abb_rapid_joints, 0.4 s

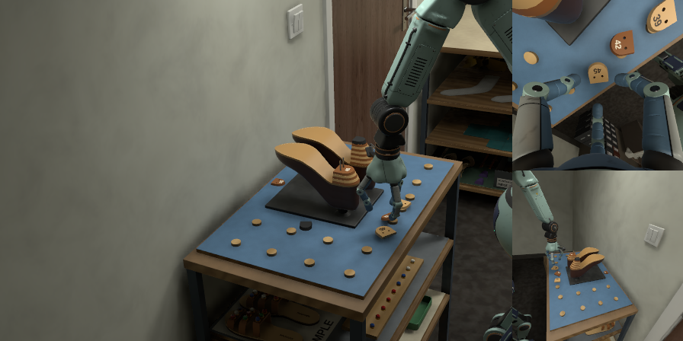R joints -29 24 128 -11 23 -159, 331 181 96, 3 -2 -100, -95 -32 -3, 58, tips 0 -37 146, 32 18 146, -32 19 146. Torso joints 309. Base. Camera -188 1582 1001, 47 -75 -47, -86 -50 -7
MoveAbsJ [-29.0,23.7,128.3,-11.2,22.6,-159.3], vmax, fine, tool0;
g_MoveTo 58.5;
Set_thumb [0.0,-37.0,146.1];
Set_index [32.4,18.5,146.3];
Set_middle [-32.4,18.7,146.1];
Set_torso [309.2];
Set_base [0.0,0.0,0.0];

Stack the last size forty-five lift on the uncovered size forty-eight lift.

MoveAbsJ [-28.9,28.8,128.6,-14.4,17.1,-159.3], vmax, fine, tool0;
g_MoveTo 58.4;
Set_thumb [0.0,-37.1,146.0];
Set_index [32.0,18.9,146.2];
Set_middle [-32.4,18.9,146.0];
Set_base [0.0,0.2,0.0];
